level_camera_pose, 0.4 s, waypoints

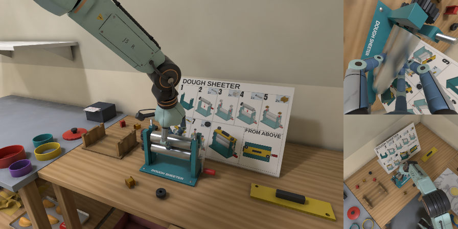R 0 331 591, 9 93 34, 39 -35 85, 21, tips 0 -41 147, 6 5 146, -4 4 147. Base. Camera 448, -1 39 92, 100 2 0
R500583398509593534539465585021t500500500i500500500m500500500 B500500500

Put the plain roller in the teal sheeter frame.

R500583398509594534539465585039t500501499i521511500m476512500
